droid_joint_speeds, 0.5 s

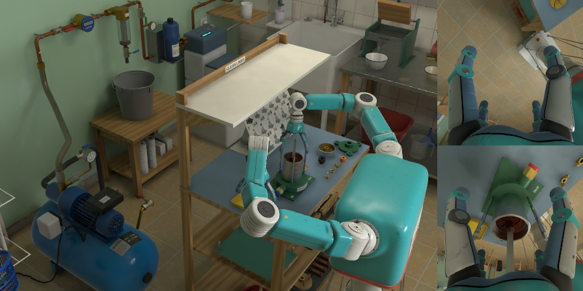R joints 82 78 -69 92 -70 90 56, 473 -366 191, -6 16 -99, -91 39 12, 126, tips 0 -81 118, 80 0 119, 0 80 119, -80 0 119. L joints 105 59 -67 102 -66 102 -20, 417 179 312, 0 0 -100, 0 -100 0, 126, tips 0 73 123, 73 0 123, 0 -73 123, -73 0 123. Torso joints 397. Base. Camera -156 1532 1486, 39 -74 -55, -88 -47 0

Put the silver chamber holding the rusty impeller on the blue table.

[-0.11, -0.01, -0.09, 0.05, -0.06, -0.19, -0.02, 0.00, 0.000, 0.000, 0.000, 0.000, 0.000, 0.000, 0.000, 0.000, 0.000, 0.000, 0.000, 0.000, -0.01, 0.00, 0.00, 0.01, 0.00, -0.01, 0.00, 0.00, 0.000, 0.000, 0.000, 0.000, 0.000, 0.000, 0.000, 0.000, 0.000, 0.000, 0.000, 0.000, 0.003, 0.000, 0.000, 0.000]
